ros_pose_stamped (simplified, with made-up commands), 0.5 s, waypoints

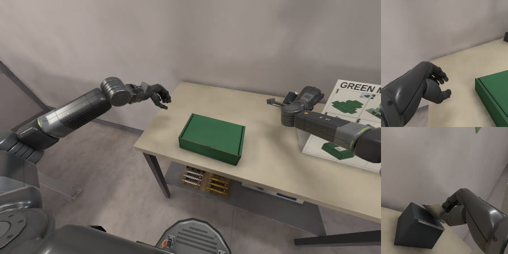R 742 -397 1002, 65 -51 -57, 47 -32 82, 0, tips 15 42 123, 20 53 125, 4 51 125, -12 47 120, -27 50 109. L 542 238 1012, 23 -42 -88, -97 1 -26, 22, tips 15 -28 124, 21 -65 125, 4 -66 125, -12 -66 121, -28 -68 109. Base. Head 13 45. Camera 92 19 1382, 66 16 -73, 23 -97 -1
right_pose: {position: {x: 0.7419, y: -0.3970, z: 1.0022}, orientation: {x: 0.788, y: 0.401, z: 0.196, w: 0.423}}
right_gripper: {position: 0.0000}
right_thumb: {thumb_x: 0.0150, thumb_y: 0.0420, thumb_z: 0.1229}
right_index: {index_x: 0.0201, index_y: 0.0528, index_z: 0.1249}
right_middle: {middle_x: 0.0039, middle_y: 0.0513, middle_z: 0.1252}
right_ring: {ring_x: -0.0123, ring_y: 0.0466, ring_z: 0.1205}
right_little: {little_x: -0.0270, little_y: 0.0504, little_z: 0.1094}
left_pose: {position: {x: 0.5421, y: 0.2380, z: 1.0124}, orientation: {x: 0.662, y: -0.707, z: 0.242, w: 0.062}}
left_gripper: {position: 0.0223}
left_thumb: {thumb_x: 0.0146, thumb_y: -0.0281, thumb_z: 0.1241}
left_index: {index_x: 0.0212, index_y: -0.0652, index_z: 0.1254}
left_middle: {middle_x: 0.0040, middle_y: -0.0656, middle_z: 0.1253}
left_ring: {ring_x: -0.0124, ring_y: -0.0656, ring_z: 0.1211}
left_little: {little_x: -0.0279, little_y: -0.0683, little_z: 0.1092}
base: {forward: 0.0000, left: 0.0000, turn_left: 0.000}
head: {pan: 0.229, tilt: 0.782}

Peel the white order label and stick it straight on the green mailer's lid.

right_pose: {position: {x: 0.7587, y: -0.3930, z: 1.0445}, orientation: {x: 0.777, y: 0.390, z: 0.216, w: 0.444}}
right_thumb: {thumb_x: 0.0171, thumb_y: 0.0579, thumb_z: 0.1160}
right_index: {index_x: 0.0205, index_y: 0.0427, index_z: 0.1200}
right_middle: {middle_x: 0.0047, middle_y: 0.0454, middle_z: 0.1217}
right_ring: {ring_x: -0.0123, ring_y: 0.0466, ring_z: 0.1206}
right_little: {little_x: -0.0271, little_y: 0.0503, little_z: 0.1094}
left_pose: {position: {x: 0.5424, y: 0.2381, z: 1.0125}, orientation: {x: 0.662, y: -0.707, z: 0.242, w: 0.062}}
left_gripper: {position: 0.0225}
left_thumb: {thumb_x: 0.0146, thumb_y: -0.0282, thumb_z: 0.1241}
left_little: {little_x: -0.0280, little_y: -0.0684, little_z: 0.1092}
base: {forward: 0.0001, left: 0.0000, turn_left: 0.000}
